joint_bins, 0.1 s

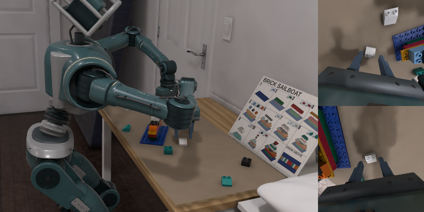R joints 80 40 -85 110 -98 91 -8, 421 -135 53, 0 1 -100, 98 -22 0, 46. L joints 106 33 -115 109 -82 70 14, 424 121 61, 1 -1 -100, -84 -55 0, 46. Torso joints 323. Base. Camera -66 -1416 650, 27 91 -33, 96 -27 5

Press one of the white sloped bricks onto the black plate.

126 127 127 127 126 126 128 89 128 128 128 128 128 128 128 106 128 128 128 128
